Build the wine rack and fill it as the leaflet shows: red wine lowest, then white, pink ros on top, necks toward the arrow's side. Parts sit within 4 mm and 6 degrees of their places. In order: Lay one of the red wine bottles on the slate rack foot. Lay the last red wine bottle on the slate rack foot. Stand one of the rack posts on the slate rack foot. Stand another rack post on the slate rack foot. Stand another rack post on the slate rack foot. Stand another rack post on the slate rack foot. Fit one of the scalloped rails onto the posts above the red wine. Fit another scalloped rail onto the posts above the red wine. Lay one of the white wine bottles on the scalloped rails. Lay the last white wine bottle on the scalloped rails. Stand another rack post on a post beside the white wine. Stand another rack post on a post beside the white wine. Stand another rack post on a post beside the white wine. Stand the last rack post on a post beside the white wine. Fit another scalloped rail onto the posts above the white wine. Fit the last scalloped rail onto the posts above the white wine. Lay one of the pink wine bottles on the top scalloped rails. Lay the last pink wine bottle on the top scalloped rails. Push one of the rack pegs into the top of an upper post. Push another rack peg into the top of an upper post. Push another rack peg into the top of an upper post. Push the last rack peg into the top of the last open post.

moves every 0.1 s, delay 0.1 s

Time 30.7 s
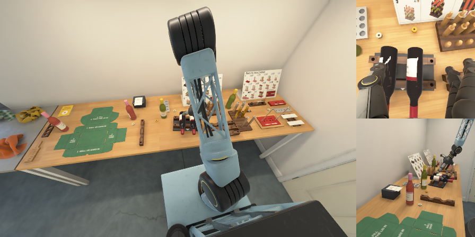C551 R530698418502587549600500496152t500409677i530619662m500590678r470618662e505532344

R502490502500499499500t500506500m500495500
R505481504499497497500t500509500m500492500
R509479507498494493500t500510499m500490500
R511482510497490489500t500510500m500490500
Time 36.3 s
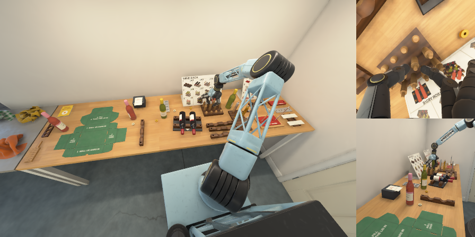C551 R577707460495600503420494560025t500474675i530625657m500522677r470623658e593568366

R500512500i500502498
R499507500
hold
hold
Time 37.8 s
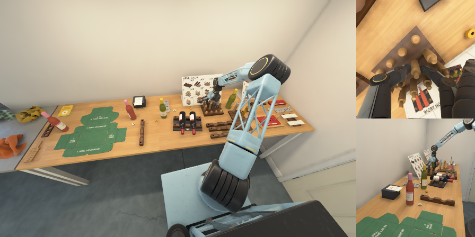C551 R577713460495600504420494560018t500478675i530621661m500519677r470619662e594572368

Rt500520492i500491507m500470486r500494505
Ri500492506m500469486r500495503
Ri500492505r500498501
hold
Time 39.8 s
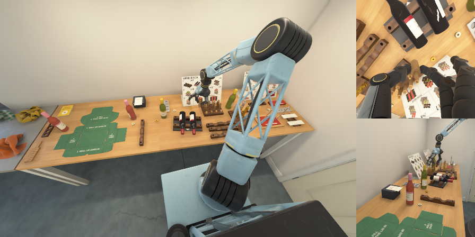C551 R542682438496600505425493566017t500478675i530595676m500519677r470595676e575539351

R452500470
R452499471500502500500
R452499471500502500500
R452499470500502500500
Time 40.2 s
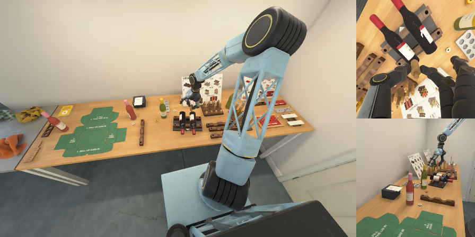C551 R522682426496600506428493569017t500478675i530595676m500519677r470595676e564533348

R452500470500502500500
R452500470499503500500e474492495
R452501470e474493496
R455506472500502501500e473496498
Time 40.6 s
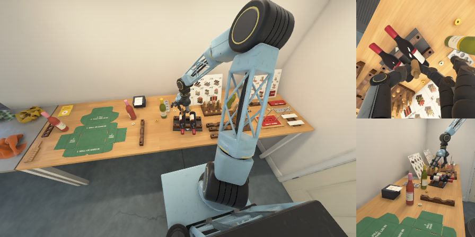C551 R502682413496600506430493571017t500478675i530595676m500519677r470595676e551528345

R460513475
R476525485
R491533495
R500531500
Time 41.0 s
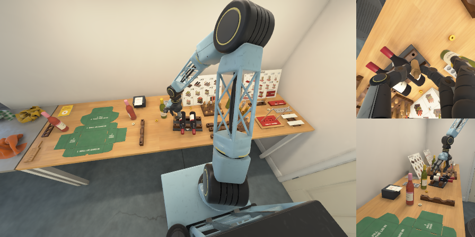C551 R489689405496600506431493572017t500478675i530595676m500519677r470595676e540528347

R501521500
R500509499500500500500
hold
hold
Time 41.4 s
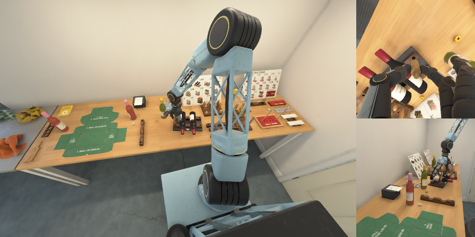C551 R488697405496600506431493572017t500478675i530595676m500519677r470595676e537533353

hold
R500500500
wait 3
R500507499
R501513499501500500500
R500515499
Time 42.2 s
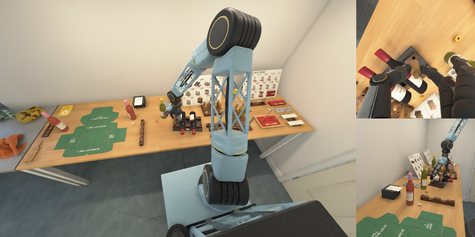C551 R489698405496600506431493572017t500478675i530595676m500519677r470595676e536534353

R500511499
R500509499
R500507500
R500505500
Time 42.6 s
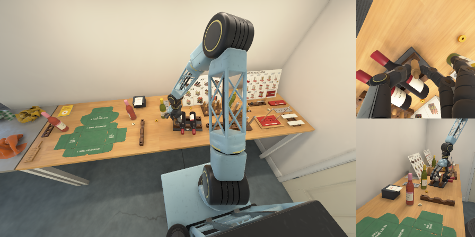C551 R489703405496600507431492572017t500478675i530595676m500519677r470595676e534536356

hold
hold
hold
R500503500
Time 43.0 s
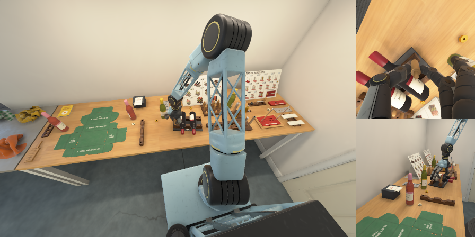C551 R489704405496600507431492572017t500478675i530595676m500519677r470595676e533537356

R500507500
R500508500
R500506500
R500503500
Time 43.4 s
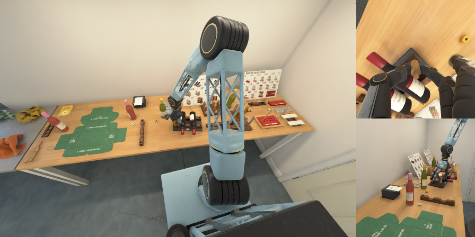C551 R489707405496600507431492572017t500478675i530595676m500519677r470595676e532538357

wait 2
R501501500t500510497m500485495
Rt500500501m500499500
R500501500t500499500m500501500
hold
Rt500499499
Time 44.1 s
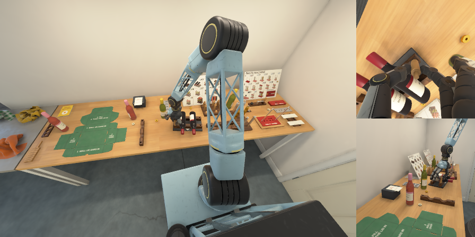C551 R489707405496600507431492572020t500477676i530595676m500521678r470595676e532538358

R500498500m500500499
R501489500t500495500i500502499m500505500r500502499
R502478501t500492500i500515492m500508500r500515492
R510469505500502501500i500520489r500517491
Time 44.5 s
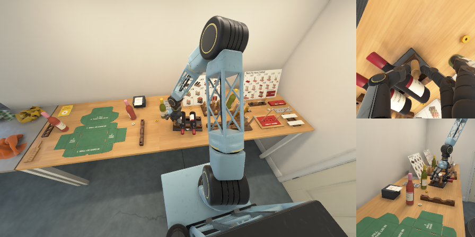C551 R489706405496600507431492572023t500475675i530595676m500522677r470595676e533537357

R520468510499505501500t500496500i500522486m500504500r500520488
R533477518499510500500i500516489r500516489e530492490
R541487523499515500500i500511491r500513490
R544495525499518500500
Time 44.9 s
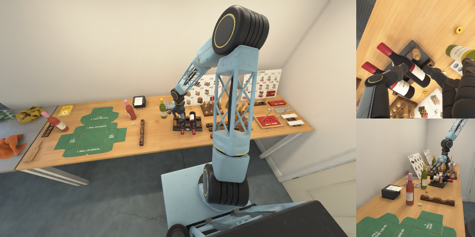C551 R496694409496600507436492577036t500469675i530618663m500529678r470616664e542532351

R544496525499519500500i500503497r500504496
R544497524499519500500i500502498
R544496524499519500500r500502498
R544496524500519500500r500503497
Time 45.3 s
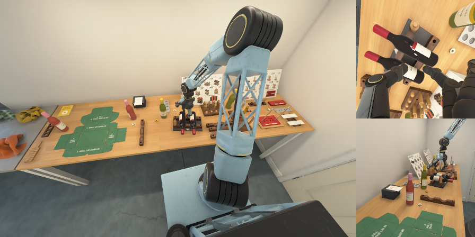C551 R514692419497600506459493591036t500469675i530624658m500529678r470622660e550533351

R543496524500520500500r500503497
R543497524500520499500r500505496
R543497524500519499500e514507505
R543497524500519500500r500504496e515507505
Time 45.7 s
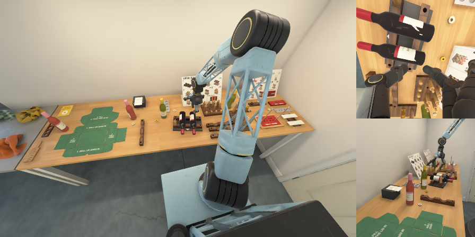C551 R532690429499600506486494599036t500469675i530624657m500529678r470621660e556534352

R544496524500519500500r500501499e514508506
R543496524500519500500
R543496523500519499500
R543496523500519499500
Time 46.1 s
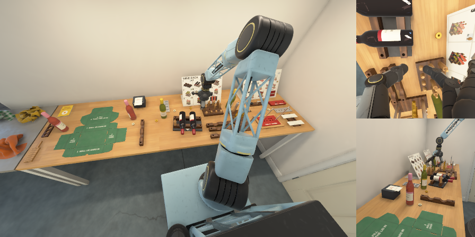C551 R550689439500600505513495599037t500469675i530624657m500529678r470625656e562538354

R543496524500519499500
R544497524501519499500
R544497524501519500500
R545496524501518500500
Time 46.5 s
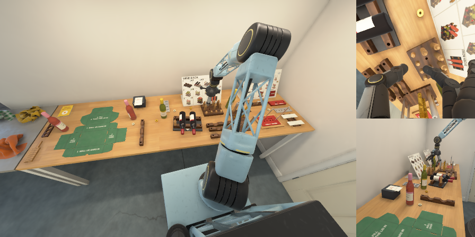C551 R568688448502600505540495592037t500469675i530624657m500529678r470625657e566542358

R544498525501516499500e514518511
R536506521501511499500
R526515515500506499500
R514519508
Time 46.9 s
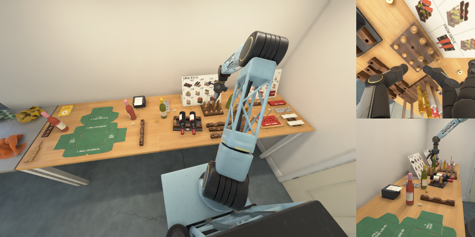C551 R585687458503600505559495581037t500469675i530624657m500529678r470625657e571549362

R505517504
R500510500
R499503500501500500500
hold
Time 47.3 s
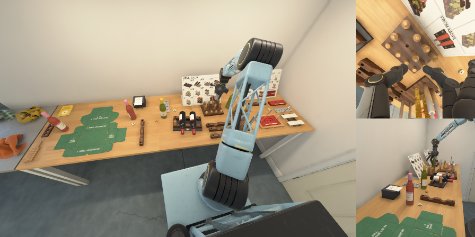C551 R589694460504600504560495580037t500469675i530624657m500529678r470625657e573555366

hold
R499509500m500499500
R499519501t500499500m500500501
R499529502t500505499i500498502m500491498r500497502
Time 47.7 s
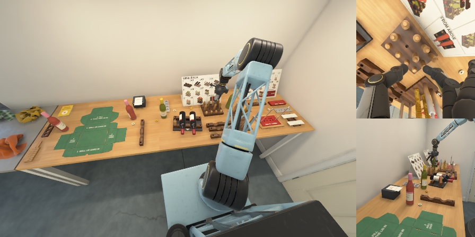C551 R589695461503600505561494579036t500469675i530624657m500529678r470625657e573555367

R500531503t500500501i500501500m500499500r500499500
R501530502m500499500r500501500
R501525502t500507498i500497503m500489497r500498502
R501519500t500501500i500499500m500501500r500502499
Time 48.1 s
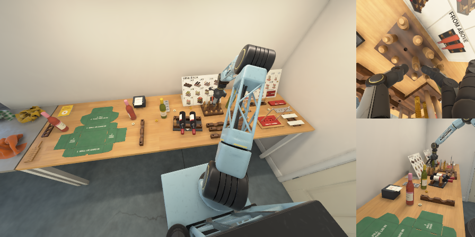C551 R589707461503600504560494579032t500470676i530625657m500525677r470623658e574563371

R501513500t500503499i500501499m500496499r500500501
R501507500t500499501i500503497m500506502r500502499
Ri500505496
hold
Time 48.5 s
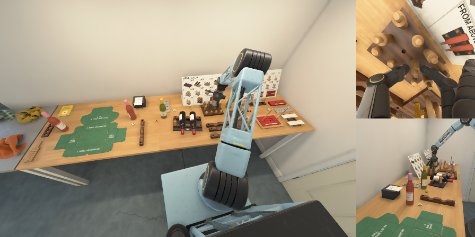C551 R589713462503600504561494579026t500473675i530621660m500522677r470624657e574566374

Ri500503497
Rt500501500m500499500
Rt500504500m500495500
hold
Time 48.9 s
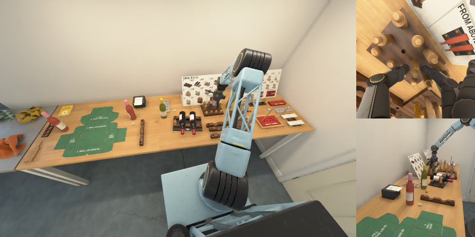C551 R589713462503600505561494579030t500472676i530625657m500525678r470623658e574566373

Rt500504500m500495500
Rt500504500m500496500
Rt500499500m500499500
Rt500509497i500496503m500485494r500499500
Rt500519492i500493506m500470486r500496503
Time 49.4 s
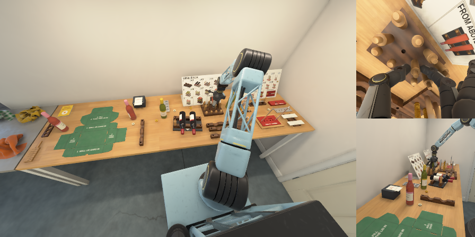C551 R589713462503600505561494579021t500476676i530625656m500521678r470623658e574566373

Rt500525489i500493506m500464481r500492506
Rt500523490i500492506m500467483r500493505
Ri500492506r500495504
Rt500522491i500492506r500498501
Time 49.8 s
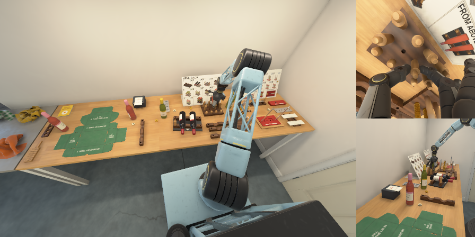C551 R589713462503600505561494579017t500477675i530618663m500518677r470611668e574566373

Ri500492505m500468484
R500498500i500492505r500501500
R500491500i500492505
R498481499t500521491i500492505r500503498
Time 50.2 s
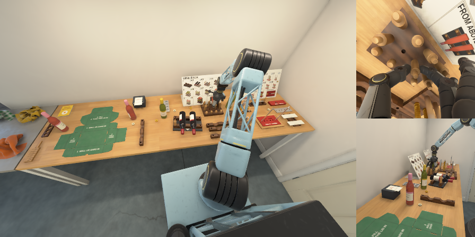C551 R589713462503600505561494579017t500478675i530608669m500518677r470605672e574566373

R492472497i500492504m500469485r500499500
R484468494i500494503r500497502
R473466491500499500500i500495502e486471485
R463466487i500496502r500496502e481469483
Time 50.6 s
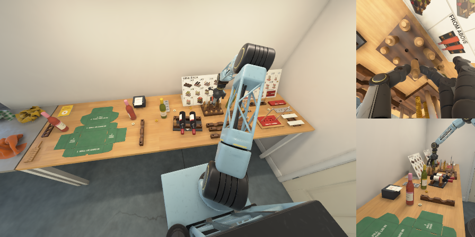C551 R586703461503600505561494579017t500478675i530599675m500518677r470606671e572559370

R457468485500498500500r500499500e477470483
R454471485e475472483
R452475484499498500500r500498501e475476485
R450479483r500495502e475479486
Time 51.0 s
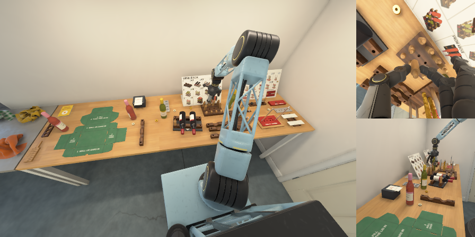C551 R570690455504600506559493581017t500478675i530595676m500518677r470603673e563546363

R448485482499499500500e475482488
R448489483499498500500
R448493482r500495502
R448495482
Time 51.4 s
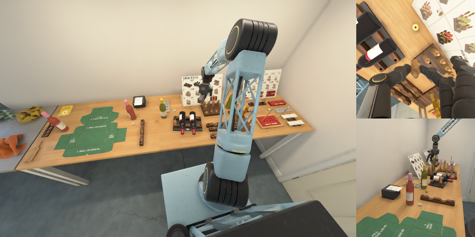C551 R549683448504600505557494582017t500478675i530595676m500518677r470598675e552538357

R447497482499499500500
R447498482499498500500
R446500482499498501500
R446500482500498501500
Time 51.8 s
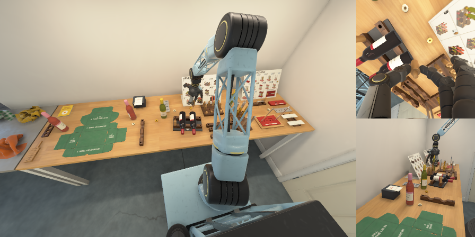C551 R527682440504600504556494583017t500478675i530595676m500518677r470595676e540534354

R447502482e477497495
R447503482499498500500e477499497
R449509482e476502500
R453515484
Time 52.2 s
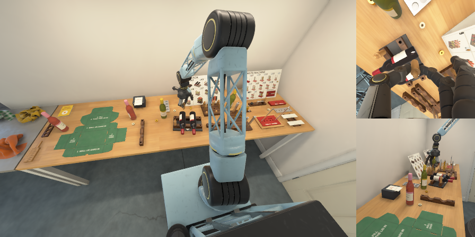C551 R505682433503600504554495584017t500478675i530595676m500518677r470594676e530533352

R465525488500499501500
R479530493
R493528497
R498519500
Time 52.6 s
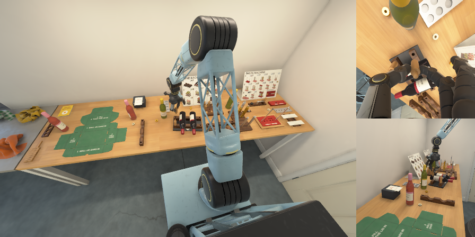C551 R490692428503600504552495585017t500478675i530595676m500518677r470594676e521537355

R500510500
hold
hold
hold
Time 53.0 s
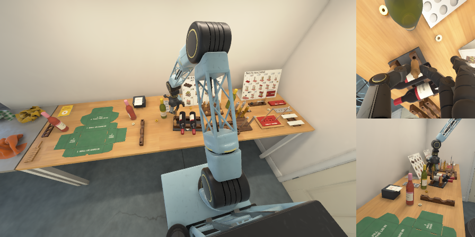C551 R490697428503600504552495585017t500478675i530595676m500518677r470594676e520540358

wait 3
R499506500501500499500
R498512500
R498514499
R500511500
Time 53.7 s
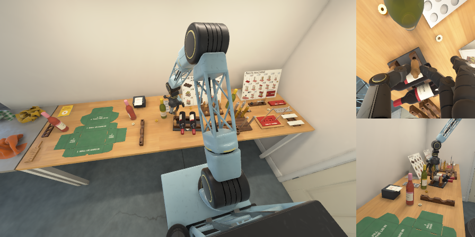C551 R489699428504600504552494585017t500478675i530595676m500518677r470594676e518541358

R501508500
R500507500
hold
hold
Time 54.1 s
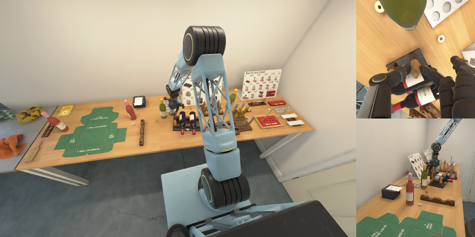C551 R489703428504600505552494585017t500478675i530595676m500518677r470594676e517543360

hold
hold
R500504500
R500507500
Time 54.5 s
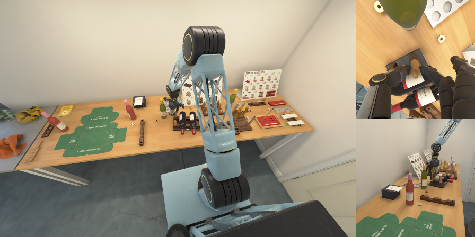C551 R489704428504600505552494585017t500478675i530595676m500518677r470594676e517543360

R500508500
R500506500
hold
hold
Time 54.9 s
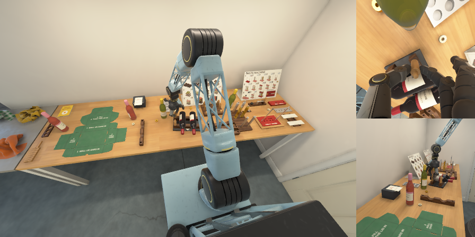C551 R489707428504600505552494585017t500478675i530595676m500518677r470594676e516545362

Rt500516494m500476490
R500500500t500505498m500491497
Rt500499500m500500501
Rm500501500
Rt500499500
R500498500m500500499
R501488500t500497500m500502499
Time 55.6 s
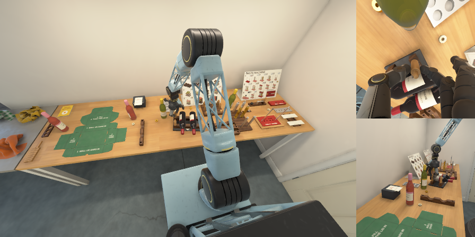C551 R489706428504600505552494585022t500476675i530595676m500521678r470594676e516545362

R503477500t500493500i500510495m500507499r500510495
R513468504500496498500t500492500i500517491m500509500r500519489e514484487
R524469508499491495500t500495501i500517490m500506501r500520489
R532478511498485493500t500499501i500516489r500519487
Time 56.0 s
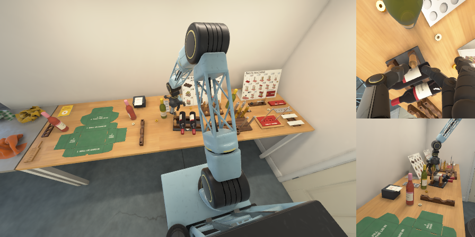C551 R493697429505600505549493587034t500469675i530606671m500527677r470606670e519540358

R532490511497481491500i500514490r500512491
R530497511496479489500i500512491r500509493
R528498510495478489500
R528498510494478490500i500503497
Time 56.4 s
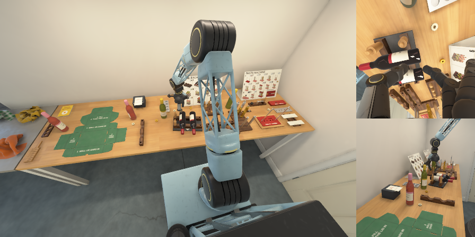C551 R505692433517599503523493597036t500469676i530623659m500529678r470623659e523539357

R529498510494478490500r500501499
R529499510494478490500i500501499
R528498510493478491500i500504496
R529498509492478492500
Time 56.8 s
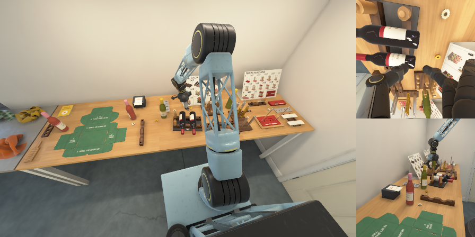C551 R517692437529596502491500600036t500469676i530622660m500528678r470624657e525541360

R530498510491478493500i500504497e514506508
R530498510491479494500e517506508
R530498510491479495500i500502498
R531498510490478496500
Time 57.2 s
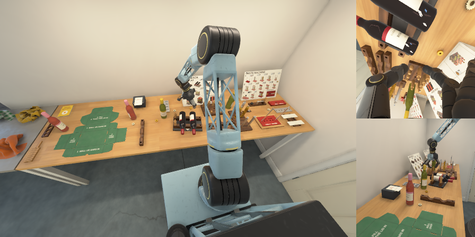C551 R530691441537593501461515591036t500470676i530624657m500528678r470625657e530544363

R531497510490478497500
R531498510490478498500
R532498510490478499500
R532498510490478501500
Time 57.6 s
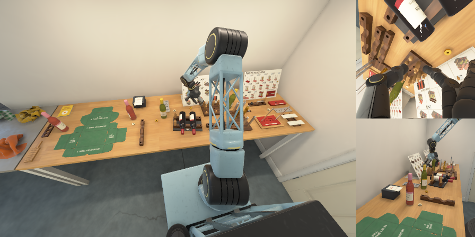C551 R543690445540591500436529571036t500470676i530625657m500528678r470625657e538546365

R531497510490478502500
R532497510490478503500
R531497511491478504500
R532498510491478506500e539506499
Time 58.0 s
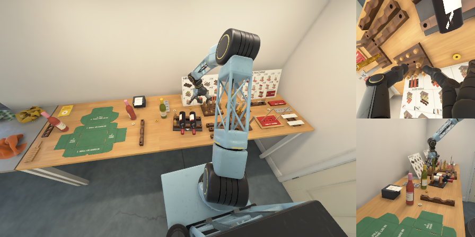C551 R556689449538593499416535542036t500470676i530625657m500528678r470625657e550548366

R532498509491478507500e541507498
R532498510492478507500e541508497
R531497510493478508500e540509495
R530497510494479509500e541511494
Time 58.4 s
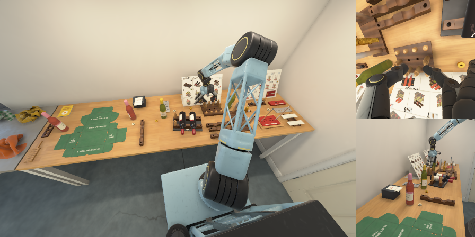C551 R568688453529596498405529510036t500470676i530625657m500528678r470625657e565551365

R531498509494479510500e542513494
R531498509495478510500e542514493
R530498509496478510500e542517493
R530498509497478511500
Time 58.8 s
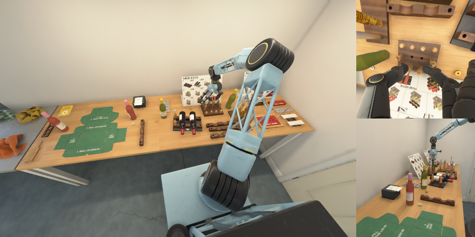C551 R581687457516599497404515478036t500470676i530625657m500528678r470625657e582556363

R530498509498479511500
R533498510499479511500
R534499511499480511500
R533507511499485509500
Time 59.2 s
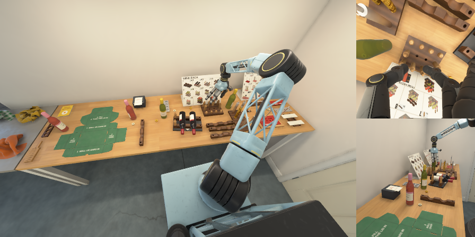C551 R593686461502600497414500449036t500470676i530625657m500528678r470625657e599564360

R528516509500491505500
R516520505501495502500
R504517501
R500510500
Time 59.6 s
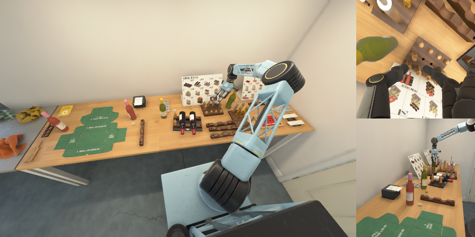C551 R603692464495600496421494438036t500470676i530625657m500528678r470625657e608575360

R499504500
hold
hold
R500509499t500502500m500498500
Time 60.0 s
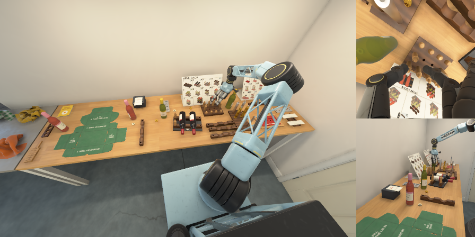C551 R602693464495600497421494439036t500470676i530625657m500528678r470625657e608577361

R500520499499501500500t500502499i500499501m500497499
R499530498t500507498i500495504m500490497r500495504
R499532499t500501500i500499500m500499500r500499500
R499530498t500504499i500498502m500495499r500498502e505517504
